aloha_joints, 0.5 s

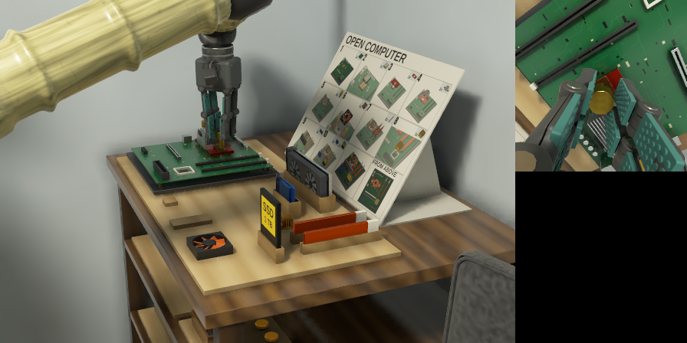R joints 112 22 61 83 -67 -74 -143, 850 -45 94, 1 0 -100, -25 97 0, 21. Torso joints 589. Camera -215 -1077 544, 71 62 -35, 66 -76 -1
[1.957, 0.388, 1.061, 1.444, -1.162, -1.284, -2.488, 0.19, 0.589]

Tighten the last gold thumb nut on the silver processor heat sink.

[2.026, 0.346, 0.942, 1.443, -1.060, -1.211, -1.522, 0.00, 0.590]
